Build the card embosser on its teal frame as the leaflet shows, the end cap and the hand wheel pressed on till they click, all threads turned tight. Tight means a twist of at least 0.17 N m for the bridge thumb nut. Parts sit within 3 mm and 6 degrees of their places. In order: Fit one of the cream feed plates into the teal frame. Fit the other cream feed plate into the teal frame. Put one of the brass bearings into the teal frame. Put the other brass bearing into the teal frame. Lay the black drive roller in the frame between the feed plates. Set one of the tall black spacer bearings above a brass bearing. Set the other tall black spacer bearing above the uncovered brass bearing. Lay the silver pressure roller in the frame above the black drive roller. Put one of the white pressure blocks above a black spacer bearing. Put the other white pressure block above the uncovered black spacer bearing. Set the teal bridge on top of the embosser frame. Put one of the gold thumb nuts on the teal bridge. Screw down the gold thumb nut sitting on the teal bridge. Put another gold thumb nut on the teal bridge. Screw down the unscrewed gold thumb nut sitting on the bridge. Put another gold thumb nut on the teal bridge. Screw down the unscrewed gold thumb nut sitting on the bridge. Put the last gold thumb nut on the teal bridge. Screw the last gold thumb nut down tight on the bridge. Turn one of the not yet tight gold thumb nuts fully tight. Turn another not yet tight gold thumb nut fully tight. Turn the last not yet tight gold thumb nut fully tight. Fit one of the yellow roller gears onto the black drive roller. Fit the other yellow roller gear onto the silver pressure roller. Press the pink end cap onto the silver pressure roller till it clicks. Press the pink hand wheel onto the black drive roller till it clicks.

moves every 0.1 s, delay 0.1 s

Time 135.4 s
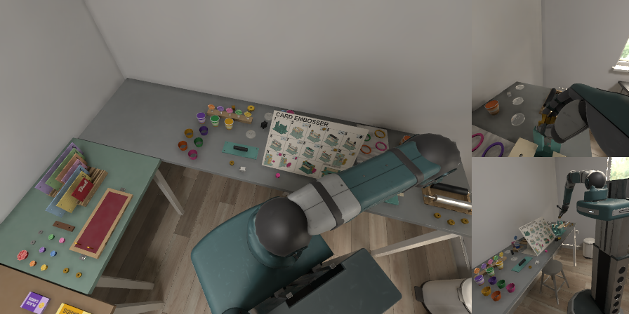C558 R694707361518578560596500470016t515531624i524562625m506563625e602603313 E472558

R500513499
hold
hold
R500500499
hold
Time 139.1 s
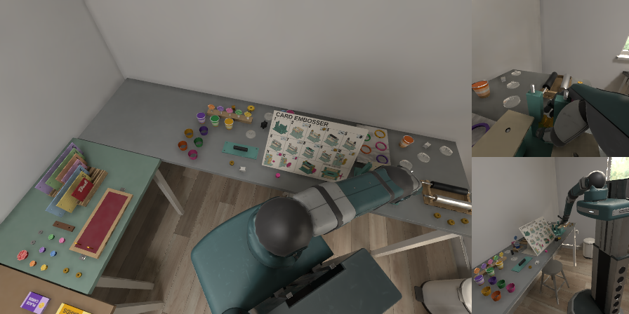C558 R695734361519577560595500469032t516523624i524570625m506570625e601631312 E472558

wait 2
Rt499500500
hold
R500498500
R500490500t499501500
R500480500
R500472500t500502500
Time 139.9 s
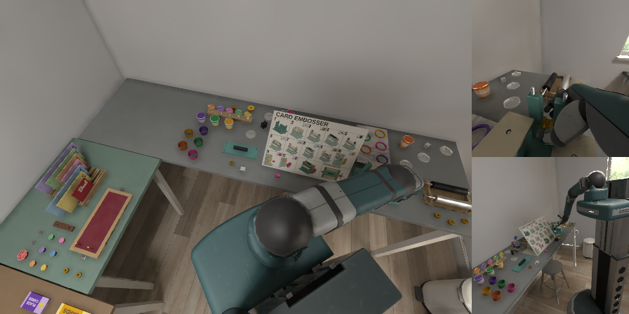C558 R695730361519577560595500469033t515522624i524570625m506570625e601626313 E472558

R500469500
R500468501
R501469500
R506469498
R512471496500501500500
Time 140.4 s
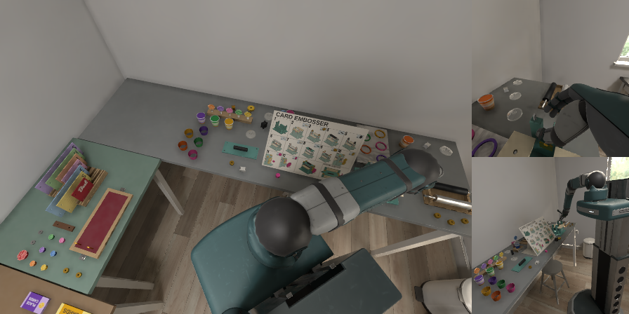C558 R695715360520577560595500469032t515523624i524570625m506570625e603612313 E472558

R515478495500502500500
R514487494
R509495496
hold
hold
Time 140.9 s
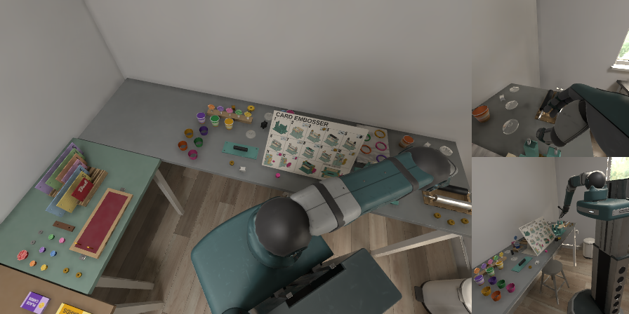C558 R701707358521577560595500467032t515523624i524570625m506570625e603607311 E472558

hold
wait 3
R500485500
R500470500
R500456500
R499449500
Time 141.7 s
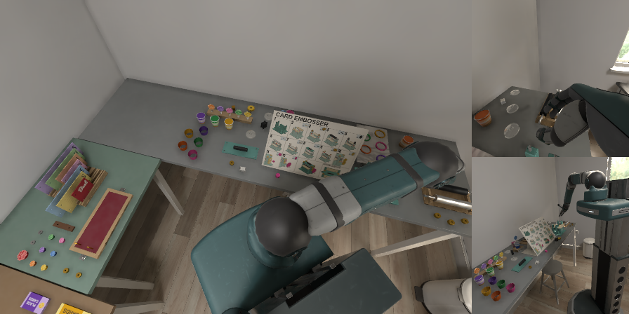C558 R701699358521577560594500467032t515523624i524570625m506570625e603601311 E472558

R496445504499498501500
R492448510497496501500
R484457522495492500500
R475467532492488500500
R468480538490485500500
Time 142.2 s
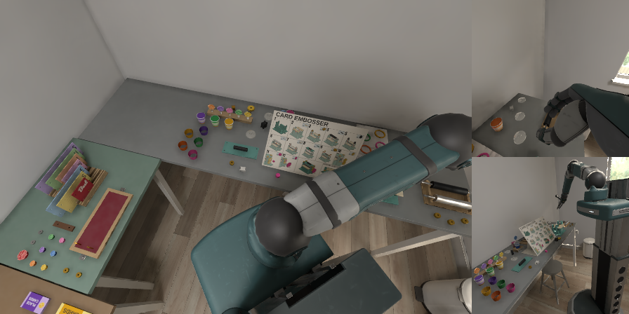C558 R696673364516581557597498475032t515523624i524570625m506570625e597580311 E472558

R464490540489484500500
R461496541489483500500
R460497541489482500500
R458498539489482499500
R457498538489481499500
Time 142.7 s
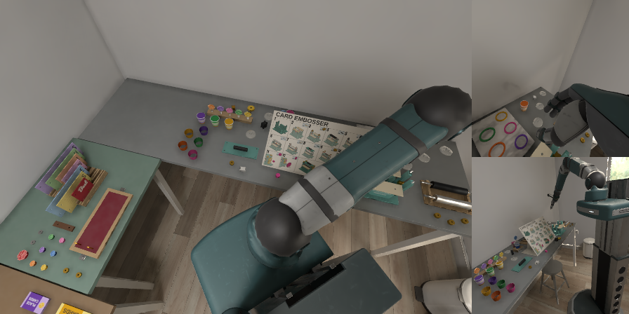C558 R676669383501591542600496506032t515523624i524570625m506570625e588571319 E472558

R455498537489481499500
R454497535490481498500
R453498533490481498500
R452498532490481498500
R450498530490480498500
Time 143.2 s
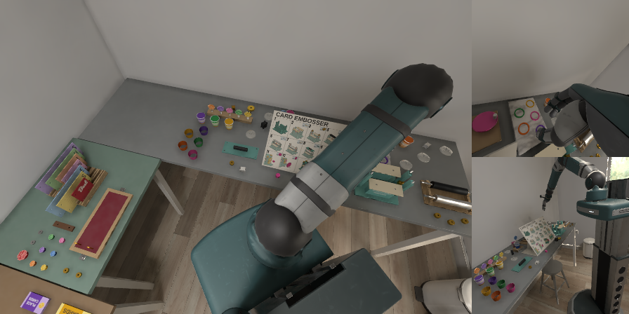C558 R650668402493598521590497544032t515523624i524570625m506570625e577566328 E472558

R450498529490479497500
R449498526490479497500
R447498525490479497500
R446497523490479497500
R446498521491478497500
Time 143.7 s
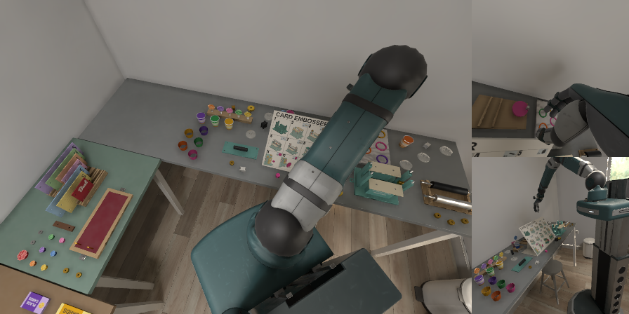C558 R626667413494600502569503572032t515523624i524570625m506570625e568562333 E472558

R445498519491478497500
R448498516492479497500
R459499511493483497500
R472499507496489498500
R485499504498495500500
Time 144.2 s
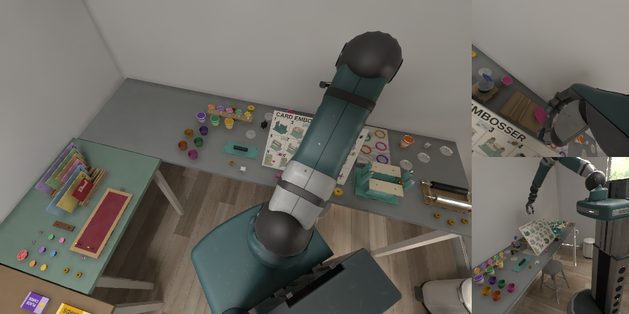C558 R601667420503599486538511592032t515523624i524570625m506570625e557559338 E472558

hold
hold
R500500500500500500500
R500500500
B500500501
B500500510
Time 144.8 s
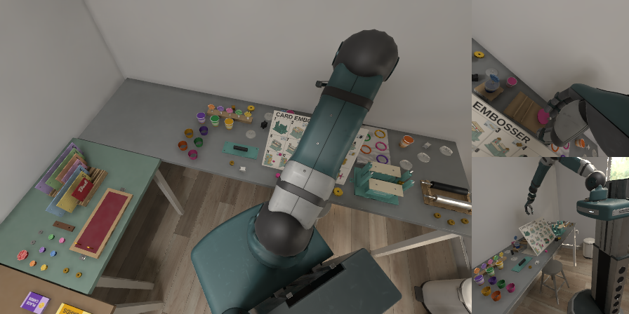C558 R600667421503599486537512592032t515523624i524570625m506570625e556559338 E472558

B500500527
R498500500 B500500546
B500500558
R499500500 B500500562
R500500500 B500500558
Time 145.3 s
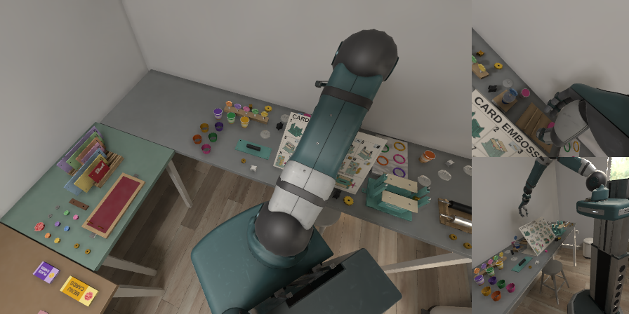C558 R599667421503599486537512592032t515523624i524570625m506570625e556559338 E472558

B500500548
B500500532
R501500500 B501500514
R502500500 B507500502
R501500500 B517500499
